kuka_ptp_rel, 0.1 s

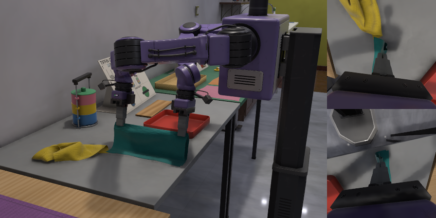R joints 88 -1 70 111 -84 -74 136, 259 128 108, 0 19 -98, 0 98 19, 2. L joints 87 28 74 89 -68 -100 -86, 512 127 108, 0 20 -98, 0 -98 -20, 2. Torso joints 822. Base. Camera -153 1262 577, 38 -88 -30, -92 -40 1

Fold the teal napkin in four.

R: PTP_REL {A1 -1.34, A2 2.71, A3 -1.22, A4 1.77, A5 -4.14, A6 2.33, A7 -0.50}
R: GRIP(0.7)
L: PTP_REL {A1 -1.34, A2 -3.00, A3 -0.06, A4 -2.67, A5 -0.31, A6 -1.76, A7 1.55}
L: GRIP(0.0)
SET_torso({t1 1.2})
